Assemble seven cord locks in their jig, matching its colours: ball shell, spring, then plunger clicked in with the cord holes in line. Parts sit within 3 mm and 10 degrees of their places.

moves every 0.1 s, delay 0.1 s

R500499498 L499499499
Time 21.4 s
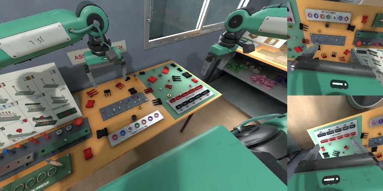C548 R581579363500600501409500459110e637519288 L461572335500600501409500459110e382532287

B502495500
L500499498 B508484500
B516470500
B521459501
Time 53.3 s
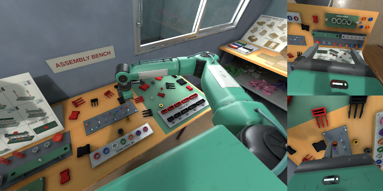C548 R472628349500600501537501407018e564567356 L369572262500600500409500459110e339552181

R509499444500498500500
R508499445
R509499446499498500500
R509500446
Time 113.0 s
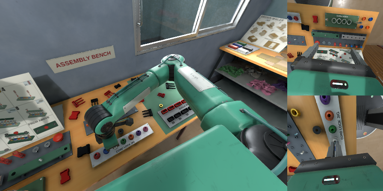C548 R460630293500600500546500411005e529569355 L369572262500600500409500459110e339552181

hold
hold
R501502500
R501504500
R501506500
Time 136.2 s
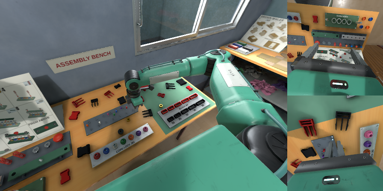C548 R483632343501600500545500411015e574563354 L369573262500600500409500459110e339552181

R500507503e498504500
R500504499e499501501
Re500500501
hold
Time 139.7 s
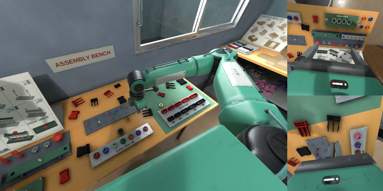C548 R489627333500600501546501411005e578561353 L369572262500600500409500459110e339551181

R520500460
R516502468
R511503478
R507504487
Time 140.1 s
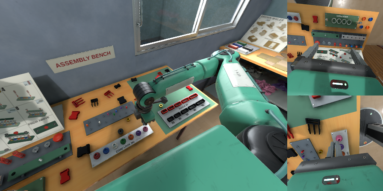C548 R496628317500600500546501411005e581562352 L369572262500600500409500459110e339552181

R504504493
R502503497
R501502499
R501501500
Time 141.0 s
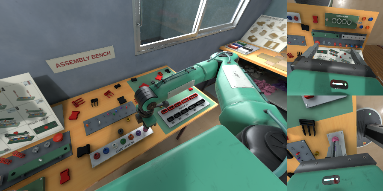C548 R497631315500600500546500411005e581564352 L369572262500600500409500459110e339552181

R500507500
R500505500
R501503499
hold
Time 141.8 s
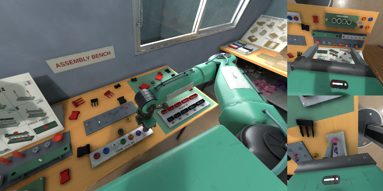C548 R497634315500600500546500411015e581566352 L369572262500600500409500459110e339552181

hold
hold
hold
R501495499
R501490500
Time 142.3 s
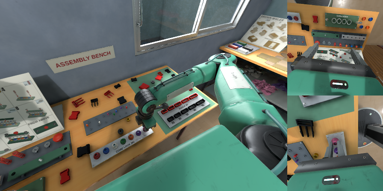C548 R497634315500600500546500411015e581566352 L369572262500600500409500459110e339552181

R499488501500501500500
R495490502500504500500
R487494505500510500500
R479498509500516500503
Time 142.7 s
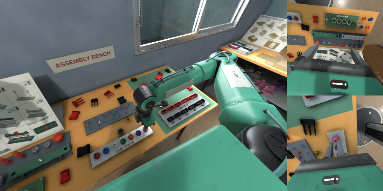C548 R495629316500600500542500409015e580564353 L369572262500600500409500459110e339552181

R475500511500519500500
R474500511501519500500e475500506
R473499511501519500500e475498506
R473499511500520500500
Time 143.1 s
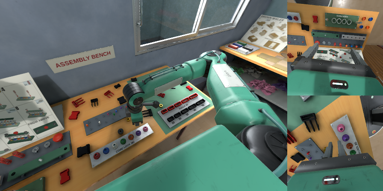C548 R484629320500600500516500401018e571565355 L369572262500600500409500459110e339552181

R474500511500520501500
R475500511500519501500
R475499511501519500500
R474499511501519500500
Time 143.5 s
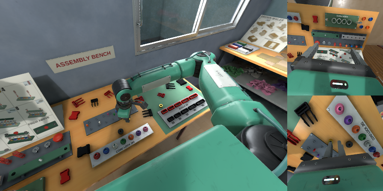C548 R472629325500600500486500401018e561566356 L369572262500600500409500459110e339552181

R474499511500519500500
R474499511500520501500
R474500511501520501500
R474500511501519500500
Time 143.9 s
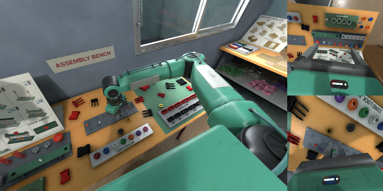C548 R461629330500600500458500409018e551568357 L369573262500600500409500459110e339552181

R474499511500519500500e476499499
R474499510500519501500
R475500510500519501500
R476501510500518500500
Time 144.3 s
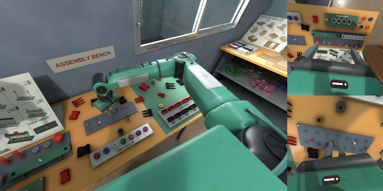C548 R449629335500600500433500425018e541568356 L369572262500600500409500459110e339552181

R481504508501515500500
R487507505501510501500
R495508503500505501500
R499506501
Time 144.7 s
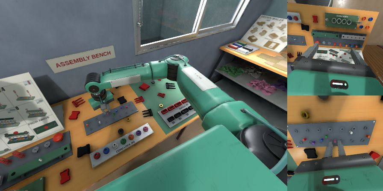C548 R442632338500600500420500440018e533570355 L369572262500600500409500459110e340552181

R501504500
R501502500501500500500
hold
hold
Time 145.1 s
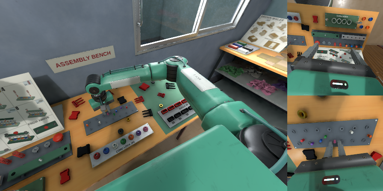C548 R441633339500600501420500440018e533571355 L369572262500600500409500459110e339552181

R502501499500502500500
R502503500500504500500
R502505500500504500500
R502506500
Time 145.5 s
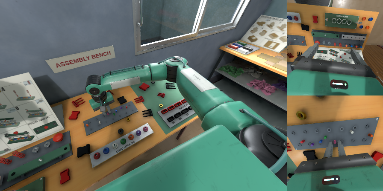C548 R441635339500600501418501443018e533572355 L369572262500600500409500459110e339552181

R502505499500501500500
hold
R501500500
R501500500500500501482
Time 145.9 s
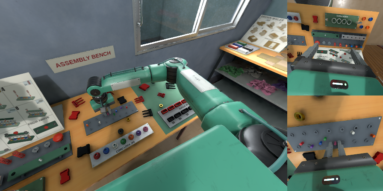C548 R442636339501600500417501445018e533573355 L369572262500600500409500459110e339552181

hold
hold
hold
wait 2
R501493499
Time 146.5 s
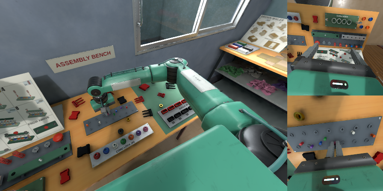C548 R442637339500600500417500445007e533573355 L369572262500600500409500459110e339552181

R501486499
R504478499500498500500
R508475497500495500500
R515481494500489500500e509487503
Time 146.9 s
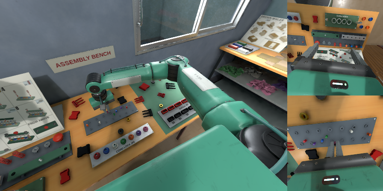C548 R443630339500600500418500443007e534571355 L369572262500600500409500459110e340552181

R521490491500484500500
R525496489499482500500
R527498488499481500500
R527499489500480499500
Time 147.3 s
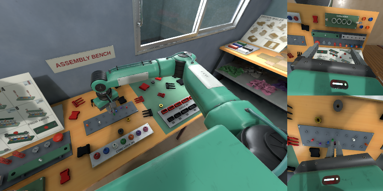C548 R451626335499600500434500425007e541567357 L369572262500600500409500459110e339552181

R526500489500480499500
R525500489500480500500
R526500488500480500500
R527499489500481500500
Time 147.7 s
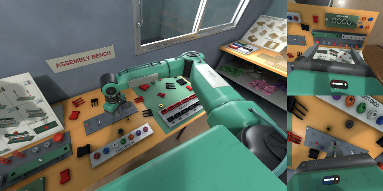C548 R462626330500600501459500409007e550567357 L369572262500600500409500459110e339552181

R526499489500481500500e521494500
R526499489499481500500
R526499489499480500500
R526499489500480500500
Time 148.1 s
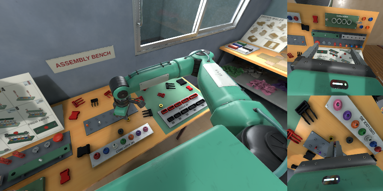C548 R473626325500600500487500401007e559565357 L369572262500600500409500459110e339552181

R526499489500481500500
R526499489500481500500
R526500489500480500500
R526500489500480500500
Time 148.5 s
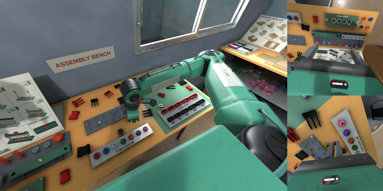C548 R483626321499600500517500401007e569564355 L369572262500600500409500459110e339552181

R526499489500481499500
R524499490500483499500
R520501491500485500500
R514503493500489500500
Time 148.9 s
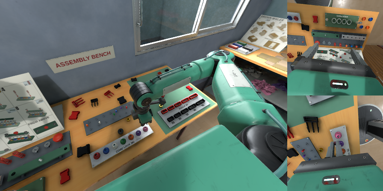C548 R494627316500600501543500410007e577564353 L369572262500600500409500459110e339552181

R509504496500494500500
R505504498499497500500
R503504499
hold
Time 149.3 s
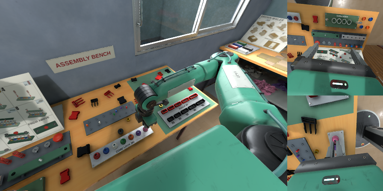C548 R497628315500600500551500414007e581564352 L369572262500600500409500459110e339552181

hold
hold
R500501499
R500503499501501500500
R500504499
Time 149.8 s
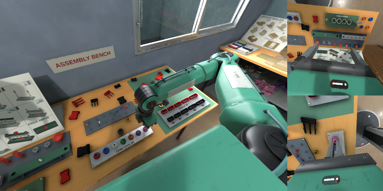C548 R497629315500600500551500414007e582565352 L369572262500600500409500459110e339552181

R500504499
R501504499
R501504500
R501505500e500501500
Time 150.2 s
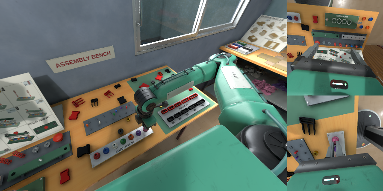C548 R497631315500600501550500413007e581566352 L369572262500600500409500459110e339552181

R501506499
R501506499
R501507499
R501510500
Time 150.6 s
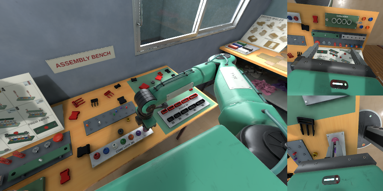C548 R497633315500600501550500413007e581567352 L369573262500600500409500459110e339552181

R501512500
R501513500
R501514500
hold
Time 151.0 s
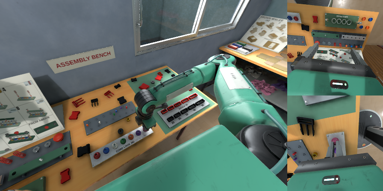C548 R497634316500600501550501413007e581568353 L369573262500600501409500459110e339552182

hold
R501510500
R501506500
R501502500
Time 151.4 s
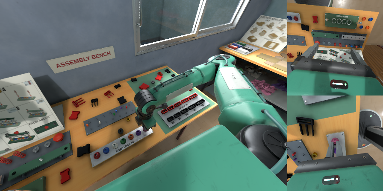C548 R497634315500600501550501413007e581568353 L369573262500600500409500459110e339552182

R501497500
R501495500
hold
R502497499
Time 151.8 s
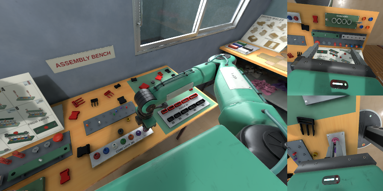C548 R497633315500600500550500413007e581567352 L369572262500600500409500459110e339552181

hold
hold
hold
R500503499
R500505499
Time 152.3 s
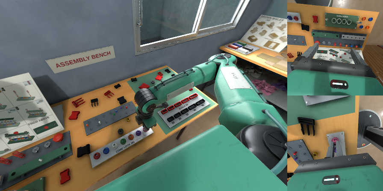C548 R497633315500600501550500413007e581567352 L369572262500600500409500459110e339552181

hold
R501500500500500501510
R501500500500500501509
R501500499500500500500
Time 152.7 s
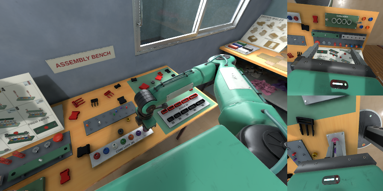C548 R497634315500600500550500413015e581568352 L369572262500600500409500459110e339552181

hold
hold
hold
R501495500
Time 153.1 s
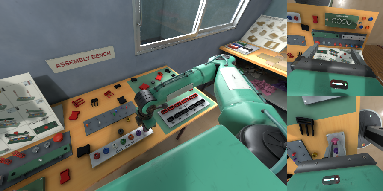C548 R497634315500600500550500413016e581568352 L369572262500600500409500459110e339552181

R501490500
R499488502
R494489506500498500500e496490503
R481494517500494500500
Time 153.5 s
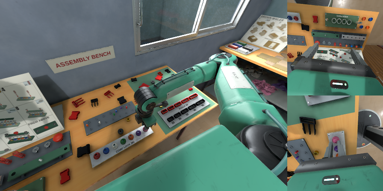C548 R496630316500600500550500414016e581566352 L369572262500600500409500459110e339552181

R470498528500491500500
R464500534500490500500
R461500537500489500500
R461500537500488500500
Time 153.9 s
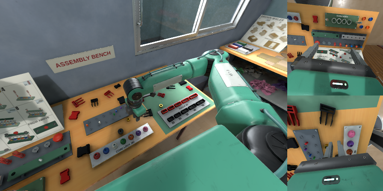C548 R483629328500600500561500421016e573564355 L369572262500600500409500459110e339552181

R461499537501488501500e468496505
R462500535501489501500e468496504
R465502533501490501500
R473505525500492501500
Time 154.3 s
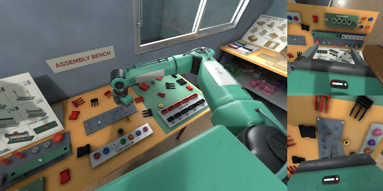C548 R466629344501600500574500433016e559562357 L369572262500600500409500459110e339552181

R483508517500495501500
R492508509
R498506502501499500500
R501503499
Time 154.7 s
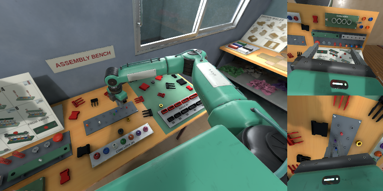C548 R459632350500600500578500438016e551564357 L369572262500600500409500459110e339552181

hold
R502500500
hold
hold
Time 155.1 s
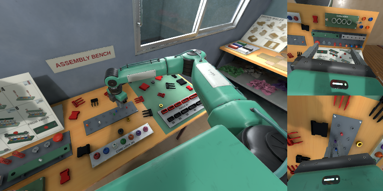C548 R459633350500600500578500438016e551565357 L369572262500600500409500459110e339552181

hold
R501502500
R502504500
R502506500
R502507500
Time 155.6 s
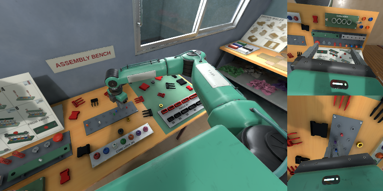C548 R459634350500600500578500438016e551565357 L369572262500600500409500459110e339552181

R502505499
R501502499
hold
hold
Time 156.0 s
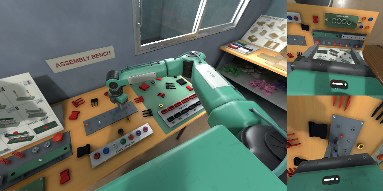C548 R460637350500600500578500438016e551567357 L369572262500600500409500459110e339552181

R501499500500500501484
hold
hold
hold
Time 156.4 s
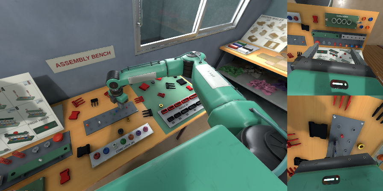C548 R460637351500600500578500438007e552567357 L369572262500600500409500459110e339552181

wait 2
R502494499
R502487499
R504479496500501500500
R508475489500503500500e506485501
R518480476500506500500
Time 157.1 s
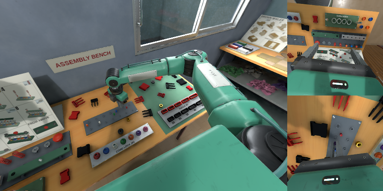C548 R460632350500600500578500437007e553565357 L369572262500600500409500459110e339552181

R527489463500509500500
R532495456500511500500
R533498454499512499500
R533500454499512499500e516502498
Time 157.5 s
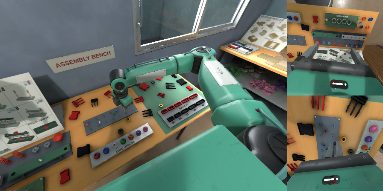C548 R470626336499600501570501428007e560562357 L369572262500600500409500459110e339552181

R533500454499512500500e514501497
R530500459499511500500
R525501466499509500500
R518503475500506499500
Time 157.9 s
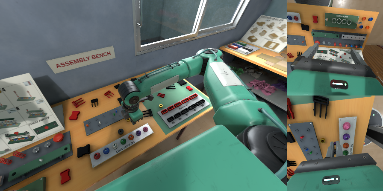C548 R483627317499600501556501417007e567563356 L369573262500600500409500459110e339552181

R511504485500503499500
R506505492
R503504497500501500500
R501502499
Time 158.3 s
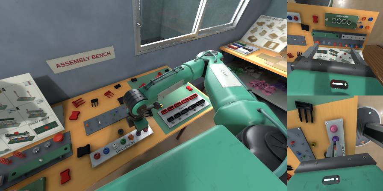C548 R488629310500600500551500414007e568565356 L369573262500600500409500459110e339552181

hold
hold
hold
R501501500
R501502500
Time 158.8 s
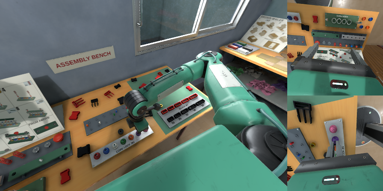C548 R488629309500600500551500414007e568566356 L369573262500600500409500459110e339552181

R501504500
R500505499
R501504499
R501504499
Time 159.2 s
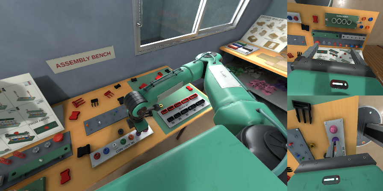C548 R488631310500600501551500414007e567567355 L369573262500600500409500459110e339552181

R501505500
R501505500
R502506499
R502507499
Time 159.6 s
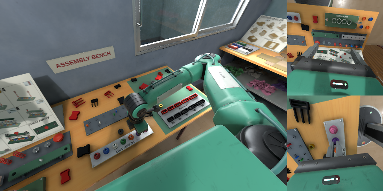C548 R488633310500600501551500414007e567568355 L369573262500600500409500459110e339552181

R502509499
R502512499
R501513500499500500500
R501514500
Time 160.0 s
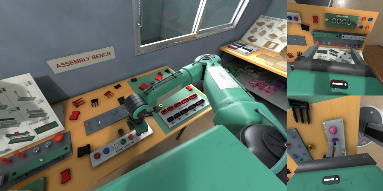C548 R488634310500600501551501414007e568569356 L369573262500600500409500459110e339552181

hold
R502512500
R502510500
R502506500
R502502500
